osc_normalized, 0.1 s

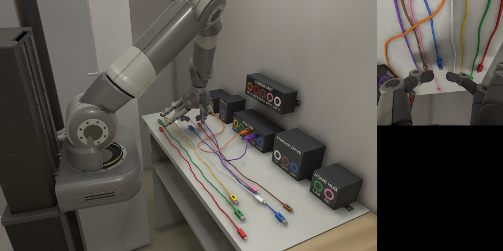R 435 427 54, -3 35 -94, -100 4 4, 25, tips 0 -26 158, 30 125 157, 0 23 160, -30 125 157. Camera 123 -699 648, 22 85 -47, 97 -25 0

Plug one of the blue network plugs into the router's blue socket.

[-0.005, -0.001, -0.059, 0.000, 0.000, 0.000, 0.67, 0.000, 0.000, 0.000, 0.000, 0.000, 0.000, 0.000, 0.000, 0.000, 0.000, 0.000, 0.000]
